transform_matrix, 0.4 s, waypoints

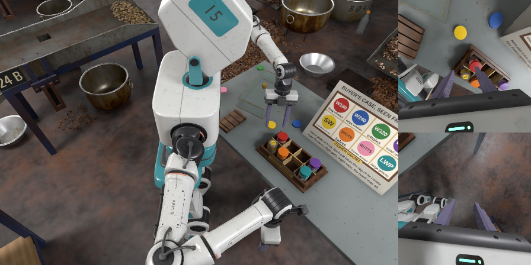R 291 -400 178, 0 0 -100, 0 -100 0, 57. L 401 124 125, -2 -26 -97, 100 -7 0, 64. Base. Camera 137 -712 1109, -6 62 -78, 100 6 -3
right matrix: 1.000 -0.003 -0.003 0.291 -0.003 -1.000 0.002 -0.400 -0.003 -0.002 -1.000 0.178; gripper: 0.057
left matrix: 0.064 0.998 -0.016 0.401 0.964 -0.066 -0.259 0.124 -0.259 0.001 -0.966 0.125; gripper: 0.064
base: 0.000 0.000 0.000

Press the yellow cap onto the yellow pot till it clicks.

right matrix: 1.000 -0.003 -0.004 0.291 -0.003 -1.000 0.001 -0.400 -0.004 -0.001 -1.000 0.178
left matrix: 0.050 0.999 -0.005 0.411 0.998 -0.050 -0.035 0.209 -0.035 -0.004 -0.999 0.093
